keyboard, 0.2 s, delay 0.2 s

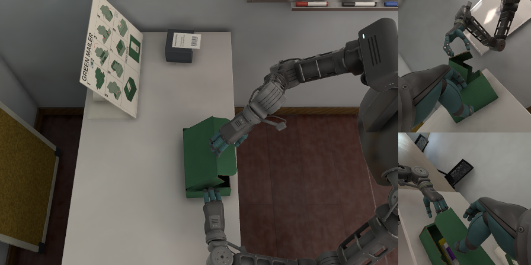R 89 1159 515, -20 97 -11, -83 -23 -50, 63, tips 15 8 124, 21 86 125, 4 86 125, -13 87 122. L 47 1301 383, -10 73 67, 5 68 -73, 50, tips 15 -15 124, 21 -79 125, 4 -79 125, -13 -80 122. Base. Camera 2147, 0 90 44, 100 0 0

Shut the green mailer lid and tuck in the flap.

R> r1 L> x15
